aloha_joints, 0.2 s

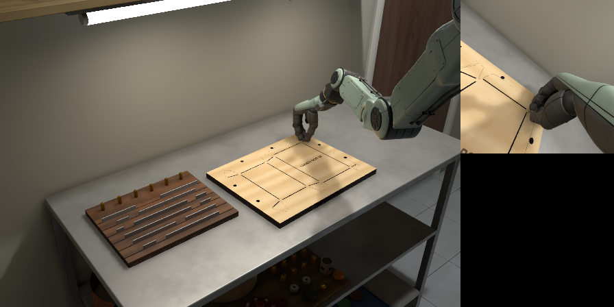R joints 27 32 57 22 -59 -39, 726 -242 38, 0 -1 -100, 100 9 0, 0, tips 19 46 149, 31 65 150, 7 64 150, -13 52 67. Torso joints 737. Camera -299 771 798, 71 -49 -50, -57 -82 -1
[0.477, 0.567, 0.992, 0.384, -1.023, -0.683, 0.00, 0.019, 0.046, 0.149, 0.031, 0.065, 0.150, 0.007, 0.064, 0.150, -0.013, 0.052, 0.067, 0.737]

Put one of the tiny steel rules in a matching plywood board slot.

[0.476, 0.569, 0.988, 0.384, -1.021, -0.683, 0.01, 0.019, 0.045, 0.149, 0.030, 0.065, 0.150, 0.007, 0.065, 0.149, -0.013, 0.051, 0.068, 0.737]
